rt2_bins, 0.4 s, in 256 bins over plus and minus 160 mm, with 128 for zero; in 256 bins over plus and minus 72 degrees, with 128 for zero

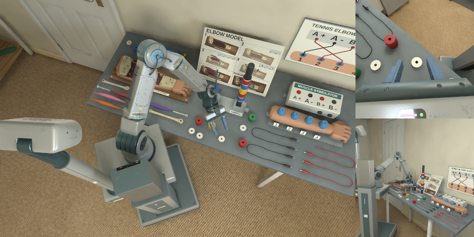R 37 -425 78, -70 -12 -71, -16 99 0, 52. Base. Camera -359 -167 1324, 39 -5 -92, -30 -95 -8

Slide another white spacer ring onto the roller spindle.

0 114 126 122 128 128 127 134 128 128 128
